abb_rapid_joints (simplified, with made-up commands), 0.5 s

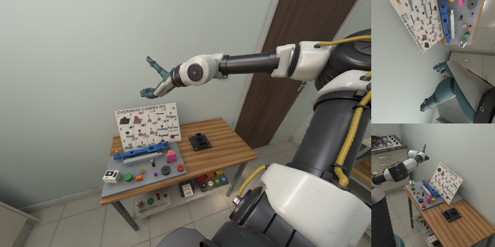R joints 3 122 113 -57 12 2, 522 -272 564, 92 30 24, 21 15 -97, 96, tips 15 -12 123, 21 106 124, 4 106 125, -13 107 122, -28 104 102. Torso joints 355. Base. Head -41 36. Camera 72 -62 710, 59 -53 -61, -66 -75 2
MoveAbsJ [3.0,121.8,113.3,-57.3,12.0,1.8], v10, fine, tool0;
g_MoveTo 96.0;
Set_thumb [14.9,-12.0,123.1];
Set_index [21.1,105.7,124.2];
Set_middle [3.9,106.3,125.3];
Set_ring [-12.5,106.7,121.6];
Set_little [-28.1,104.4,102.2];
Set_torso [355.3];
Set_base [0.0,0.0,0.0];
Set_head [-41.1,36.0];

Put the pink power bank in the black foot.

MoveAbsJ [0.9,102.2,116.7,-29.8,-7.6,21.6], v300, fine, tool0;
Set_ring [-12.6,106.7,121.6];
Set_base [-0.1,-0.1,0.0];
Set_head [-41.0,36.1];
